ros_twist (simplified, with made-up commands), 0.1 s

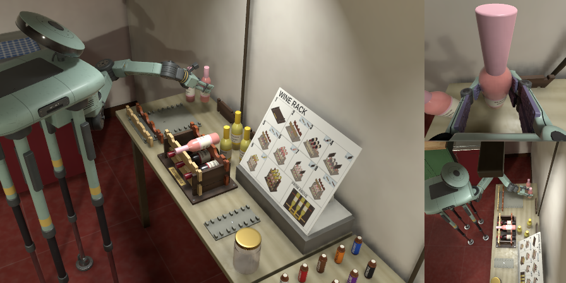R 796 -173 160, 79 -23 -57, -34 -93 -10, 49. Base. Camera -630 -1403 1238, 61 51 -60, 65 -76 1

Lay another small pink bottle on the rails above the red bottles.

twist: {linear: {x: -0.143, y: -0.090, z: 0.088}, angular: {x: 0.64, y: -0.21, z: -0.66}}
gripper: {position: 0.039}
cmd_vel: {linear: {x: 0.000, y: 0.000}, angular: {z: 0.00}}
